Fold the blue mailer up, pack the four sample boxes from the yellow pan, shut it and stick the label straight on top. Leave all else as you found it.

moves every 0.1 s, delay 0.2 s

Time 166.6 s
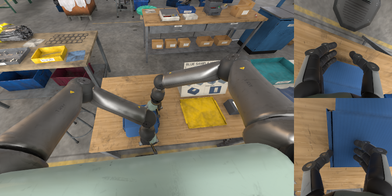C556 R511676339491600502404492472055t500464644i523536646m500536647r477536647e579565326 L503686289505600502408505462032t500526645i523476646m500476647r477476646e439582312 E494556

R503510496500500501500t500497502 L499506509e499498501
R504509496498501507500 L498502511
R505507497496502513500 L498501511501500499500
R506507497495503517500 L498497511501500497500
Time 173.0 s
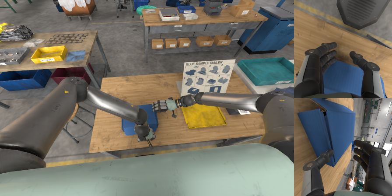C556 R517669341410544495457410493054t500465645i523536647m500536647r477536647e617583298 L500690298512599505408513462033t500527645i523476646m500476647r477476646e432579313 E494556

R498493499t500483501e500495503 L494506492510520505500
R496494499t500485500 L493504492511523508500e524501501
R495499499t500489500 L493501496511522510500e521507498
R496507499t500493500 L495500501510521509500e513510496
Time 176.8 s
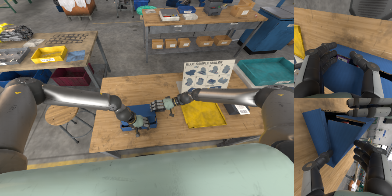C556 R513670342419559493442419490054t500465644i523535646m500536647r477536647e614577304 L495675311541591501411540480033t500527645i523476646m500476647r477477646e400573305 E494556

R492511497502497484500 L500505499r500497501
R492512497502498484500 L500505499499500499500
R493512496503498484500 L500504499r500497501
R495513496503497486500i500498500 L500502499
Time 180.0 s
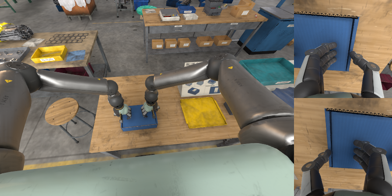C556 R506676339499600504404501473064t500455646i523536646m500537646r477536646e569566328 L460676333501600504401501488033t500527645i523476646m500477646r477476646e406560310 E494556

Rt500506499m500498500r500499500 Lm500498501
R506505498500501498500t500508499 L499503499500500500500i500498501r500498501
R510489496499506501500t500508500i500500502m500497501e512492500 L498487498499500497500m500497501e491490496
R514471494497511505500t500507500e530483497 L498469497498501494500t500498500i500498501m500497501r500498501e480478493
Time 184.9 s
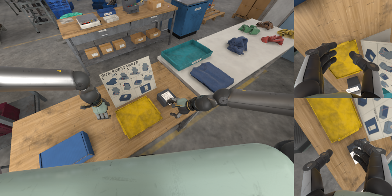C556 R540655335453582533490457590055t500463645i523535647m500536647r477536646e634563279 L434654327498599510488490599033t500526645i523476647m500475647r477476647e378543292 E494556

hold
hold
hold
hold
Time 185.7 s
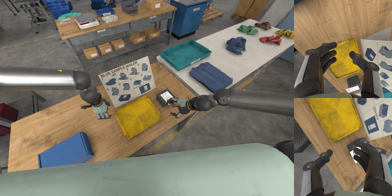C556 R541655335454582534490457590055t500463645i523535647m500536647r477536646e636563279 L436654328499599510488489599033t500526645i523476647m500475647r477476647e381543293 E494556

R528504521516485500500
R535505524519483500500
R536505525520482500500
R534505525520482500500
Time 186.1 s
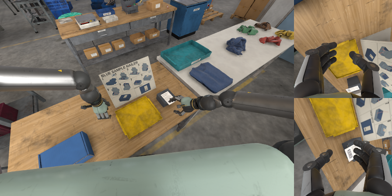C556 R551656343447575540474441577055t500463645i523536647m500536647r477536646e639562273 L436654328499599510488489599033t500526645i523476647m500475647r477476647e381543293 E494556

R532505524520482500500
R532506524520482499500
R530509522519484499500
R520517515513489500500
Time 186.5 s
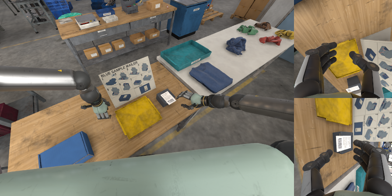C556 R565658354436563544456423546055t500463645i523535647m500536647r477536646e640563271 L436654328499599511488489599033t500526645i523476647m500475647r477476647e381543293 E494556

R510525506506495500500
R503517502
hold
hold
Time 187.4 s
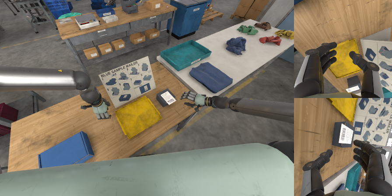C556 R571666359431557545452418532055t500463645i523536647m500536647r477536646e637568275 L436654328499599511488489599033t500526645i523476647m500475647r477476647e381543293 E494556

hold
hold
hold
R493506497505499507500t500504500i500496500m500496500r500497500
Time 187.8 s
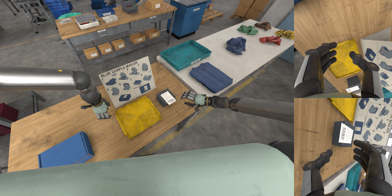C556 R571666359431557545452418532055t500463645i523535647m500536647r477536646e637568275 L436654328499599510488489599033t500526645i523476647m500475647r477476647e381543293 E494556

R488512494509499513500t500507500i500493500m500493500r500493500e489524510
R486516492510500515500t500510500i500490500m500490500r500490500e485533509
R486514494510500516500t500512500i500489500m500489500r500489500
R486515493510500517500t500505499i500498500m500497500r500498500
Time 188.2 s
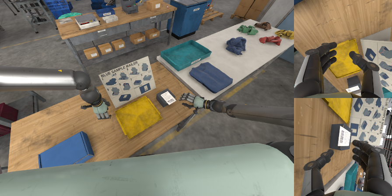C556 R567671358423541549465409522044t500468645i523530647m500530647r477530647e633577278 L436654328499599511488489599033t500526645i523476647m500475647r477476647e381543293 E494556

R486515493511500516500t500515495i500492498m500492498r500493498
R485514494511500516500t500502500i500498500m500498500r500498500
R485513496510500516500t500502500m500498500r500499500
R487511499507500511500t500511497i500494499m500493499r500494499
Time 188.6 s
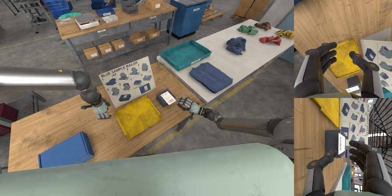C556 R561677356416513553489401507025t500480643i523522646m500522646r477523646e621600276 L436654328499599511488489599033t500526645i523476647m500475647r477476647e381543293 E494556

R488508503504501506500t500499501i500499500m500499500r500500501
R490502509t500501500i500499500m500499500r500499500
R490500511t500494502i500502501m500502501r500501501
R491499514
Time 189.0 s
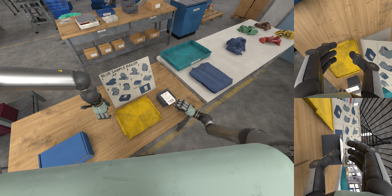C556 R557680358415500553500400500021t500481644i523520646m500520646r477522646e608614274 L436654328499599511488489599033t500526645i523476647m500475647r477476647e381543293 E494556

R491499513
R494498507m500501500
R498499501
hold
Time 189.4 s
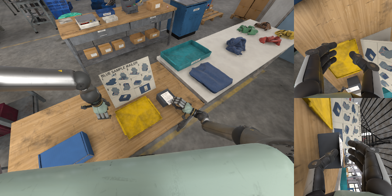C556 R553680363415500553500400500025t500478645i523521647m500521647r477522647e604615277 L436654328499599510488489599033t500526645i523476647m500475647r477476647e381543293 E494556

R500499499
Rt500501500i500498500m500498500r500498500
Rt500504500i500495500m500495500r500495500
Ri500495500m500495500r500495500
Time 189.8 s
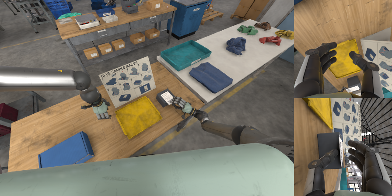C556 R553680363416500554500400500026t500478645i523521647m500521647r477521647e604615277 L436654328499599511488489599033t500526645i523476647m500475647r477476647e381543293 E494556

Rt500504500i500495500m500495500r500495500
Rt500504500i500495500m500495500r500495500
Rt500504500i500495500m500495500r500495500
Rt500504500i500495500m500495500r500495500
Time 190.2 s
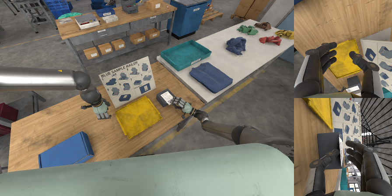C556 R553680363416500554500400500015t500482645i523515647m500515647r477516647e604615277 L436654328499599510488489599033t500526645i523476647m500475647r477476647e381543293 E494556

Rt500504500i500495500m500495500r500495500
Rt500504500i500495500m500495500r500495500
Rt500504500i500494500m500495500r500495500
Rt500504501i500495500m500495500r500494500
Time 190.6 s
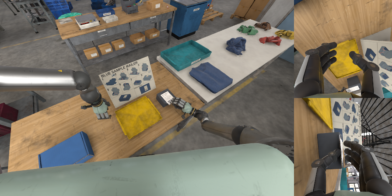C556 R553680363416500554500400500005t500487645i523509647m500509647r477510647e604615277 L436654328499599510488489599033t500526645i523476647m500475647r477476647e381543293 E494556

Rt500504501m500496500
Rt500505500i500499499
Rt500504498i500496499m500498499r500498499
Rt500508495i500494497m500495497r500496498
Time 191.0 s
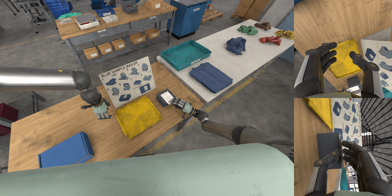C556 R553680363416500554500400500000t500490646i523506647m500505647r477505647e604615277 L436654328499599510488489599033t500526645i523476647m500475647r477476647e381543293 E494556

Rt500512493i500491496m500493496r500494497
Rm500494497r500495497
Ri500494498m500492497r500494498
Rt500511495
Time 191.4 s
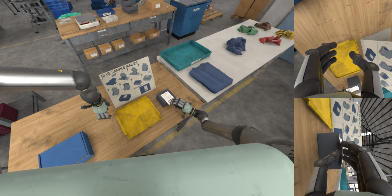C556 R553680363416500554500400500000t500491644i523503646m500505646r477504646e604615277 L436654328499599510488489599033t500526645i523476647m500475647r477476647e381543293 E494556

Rr500494498
hold
hold
hold
R502498496
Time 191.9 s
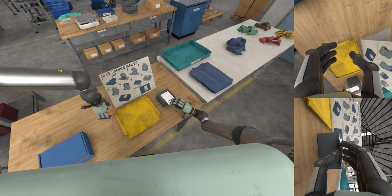C556 R553680363416500554500400500000t500491644i523503646m500505647r477503646e604615277 L436654328499599511488489599033t500526645i523476647m500475647r477476647e381543293 E494556

R504496492
R508493487
R511490482
R513488479
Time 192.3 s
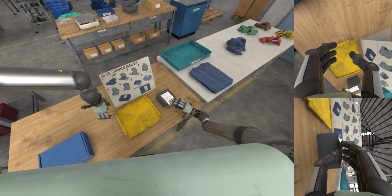C556 R554679361416500554500400500000t500492644i523502646m500505647r477502646e608613276 L436654328499599510488489599033t500526645i523476647m500475647r477476647e381543293 E494556

R513487479t500508496m500490495
R513486479
R513484479e519485494
R511479480i500498499m500487494
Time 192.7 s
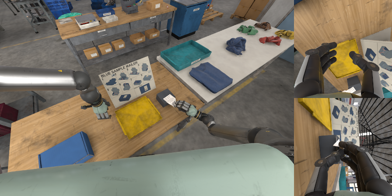C556 R560675353416500554500400500000t500494643i523498644m500507647r477498644e619606271 L436654328499599511488489599033t500526645i523476647m500475647r477476647e381543293 E494556

R510473483
R509467485
R508467486
R504479491
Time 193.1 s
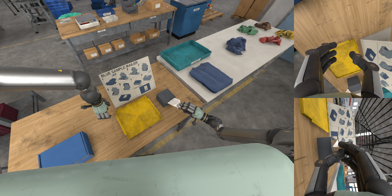C556 R565665345416501554500400500000t500494643i523497644m500507647r477498644e629593268 L436654328499599510488489599033t500526645i523476647m500475647r477476647e381543293 E494556

hold
hold
hold
hold
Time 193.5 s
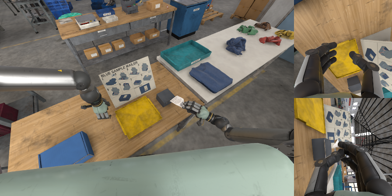C556 R567658342415500553500400500000t500494643i523497644m500507647r477498644e633588267 L436654328499599511488489599033t500526645i523476647m500475647r477476647e381543294 E494556

Rt500507497 B499502507
B498505518
B496509531
B494513543
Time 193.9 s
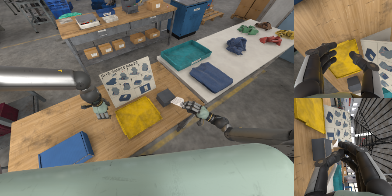C556 R566658342415500553500400500000t500494643i523497644m500507647r477498644e631588268 L435654328499599510488490599033t500526645i523476647m500475647r477476647e379543292 E494556

B492517553
B491519562
Rm500486493 B490520569
B489521572
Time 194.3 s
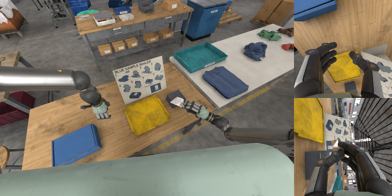C556 R566658342415500553500400500000t500494643i523497644m500507647r477498644e630588269 L435654327499599510488490599033t500526645i523476647m500475647r477476647e377543289 E494556

R501499499 B489522574
B489521573
B489520570
B490519564
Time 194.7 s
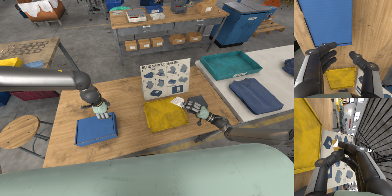C556 R567658342415500553500400500000t500494643i523497644m500507647r477498644e630588270 L436654328499599510488489599033t500526645i523476647m500475647r477476647e377543289 E494556

B492517556
Rt500506498m500485493 B494513546
B495510535
B497507523
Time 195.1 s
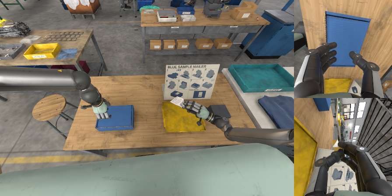C556 R567657342415500553500400500000t500494643i523497644m500507647r477498644e632588269 L436654328499599511488489599033t500526645i523476647m500475647r477476647e380543291 E494556

B499503510
hold
hold
hold
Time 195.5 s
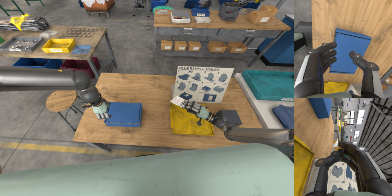C556 R567657342415500553500400500000t500494644i523497644m500506647r477498644e633588267 L436654328499599511488489599033t500526645i523476647m500475647r477476647e381543294 E494556

hold
hold
R476496498497507499500 L499506518500503500500
R454494497494514498500 L499513539500506500500
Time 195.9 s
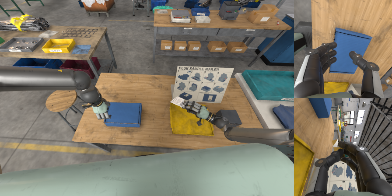C556 R567658342415500553500400500000t500494644i523497644m500506647r477498644e632588267 L436654328499599510488489599033t500526645i523476647m500475647r477476647e381543293 E494556

R445494495493517498500 L499515547500507500500
R447494495493517497500 L499514546500507500500
R447493495492516497500 L500513545501506500500e525507519
R446493495493516498500e482526509 L500513541501506499500
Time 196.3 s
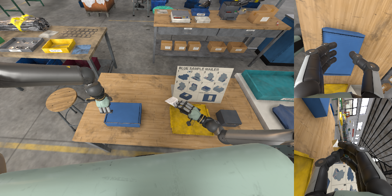C556 R548656342428507569499400508000t500494644i523497644m500506647r477498644e633588267 L436659344499600510497490599033t500526645i523476647m500475647r477476647e389547301 E494556

R446494495493517498500e472537511 L500507525
R447494495493517498500e464544509 L499502507
R448495495493515498500 L499499499501500500500
R448497494494512498500m500484492r500499499
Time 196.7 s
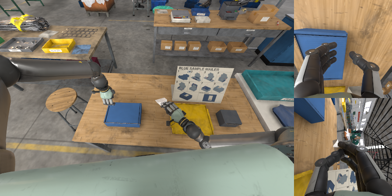C556 R525653340448517584499402520000t500494644i523497644m500506647r477498644e621603270 L436664359501600510504490599033t500526645i523476647m500475647r477476647e396549305 E494556

R449499494496507499500
R452501495497502499500e455529506
R453501496498500500500e457522507 L500499500
R453501496498500500500e456520504
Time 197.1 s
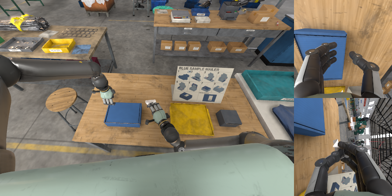C556 R503653339461525589501404527000t500494644i523497644m500506647r477497643e601620272 L436664359501599511504489599033t500526645i523476647m500475647r477476647e396549305 E494556

R454502495498500500500e456518501
R453503494498500500500e455516500
R453502494498500500500e454513500
R453502494498500500500e455509499
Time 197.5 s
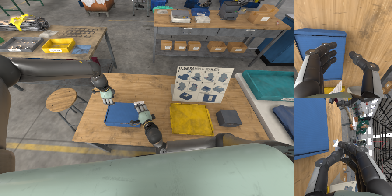C556 R482654338461527588501405530000t500494644i523497644m500506647r477497643e581629272 L436664359501599511504489599033t500526645i523476647m500475647r477476647e396549305 E494556

R454502495498500500500e455507498
R458502495498500500500e459504498
R474500496
hold
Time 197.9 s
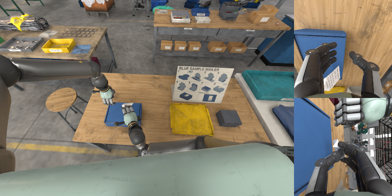C556 R461656336462530587501406533000t500494644i523497644m500506647r477497643e561632271 L436664359501599511504489599033t500526645i523476647m500475647r477476647e396549305 E494556

R501499499
hold
hold
hold
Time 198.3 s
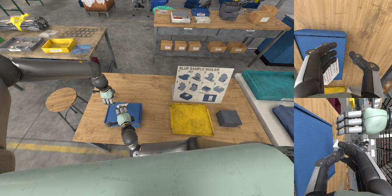C556 R457656335462531587501406534000t500494644i523497644m500506647r477497643e559632271 L436664359501599511504489599033t500526645i523476647m500475647r477476647e396549305 E494556

hold
L501499500
hold
L502499499
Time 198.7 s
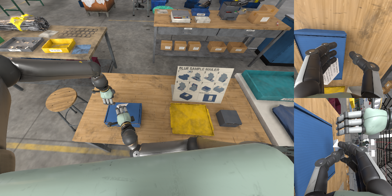C556 R457656335462531587501406534000t500494644i523497644m500506647r477497643e559632271 L436664359501599511504489599033t500526645i523476647m500475647r477476647e397549305 E494556

hold
hold
R503508493499502500500
R504517487499504500500
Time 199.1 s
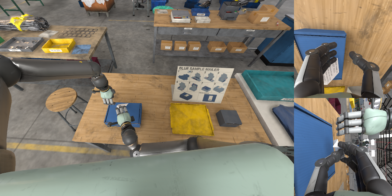C556 R457656335462531587501406534000t500494644i523497644m500506647r477497643e559632271 L436664359501599511504489599033t500526645i523476647m500475647r477476647e397550305 E494556

R503520487
R502519490501502500500
R502518493
R501517495
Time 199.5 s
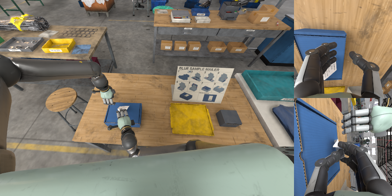C556 R458663332465531588502406534000t500494644i523497644m500506647r477497643e556634265 L436664359501599511504489599033t500526645i523476647m500475647r477476647e397549305 E494556

R501510496
hold
hold
hold
